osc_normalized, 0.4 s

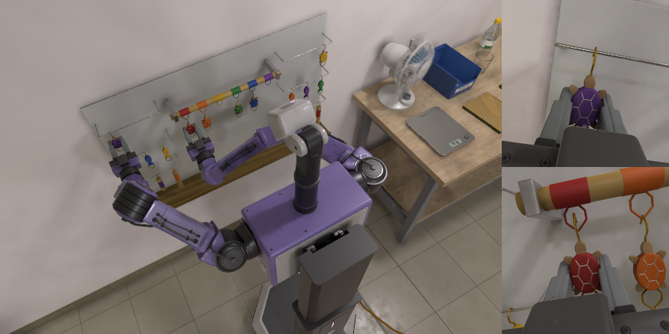R 616 152 407, 97 -2 26, -2 -100 0, 32. L 651 417 459, 97 -2 26, -2 -100 0, 32. Base. Camera -372 308 1445, 55 -21 -81, -47 -88 -9

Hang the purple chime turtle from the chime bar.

[0.033, -0.004, -0.075, 0.000, 0.000, 0.000, 0.42, 0.003, 0.000, 0.000, 0.000, 0.000, 0.000, 0.42, 0.000, 0.000, 0.000]
